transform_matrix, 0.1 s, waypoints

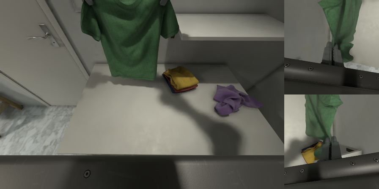R 618 -77 473, 42 32 -85, 86 17 49, 3. L 618 189 474, 41 -33 -85, -86 18 -49, 3. Base. Head 0 54. Camera 124 0 574, 58 0 -81, 0 -100 0
right matrix: -0.298 0.856 0.422 0.618 0.932 0.165 0.323 -0.077 0.207 0.489 -0.847 0.473; gripper: 0.003
left matrix: -0.311 -0.855 0.415 0.618 -0.927 0.178 -0.329 0.189 0.207 -0.487 -0.849 0.474; gripper: 0.003
base: 0.000 0.000 0.000
head: 0.000 0.951

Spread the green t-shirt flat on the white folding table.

right matrix: -0.318 0.835 0.449 0.655 0.933 0.191 0.306 -0.078 0.170 0.516 -0.839 0.465; gripper: 0.005
left matrix: -0.330 -0.834 0.442 0.656 -0.929 0.202 -0.311 0.198 0.170 -0.513 -0.842 0.466; gripper: 0.005
head: -0.008 0.934
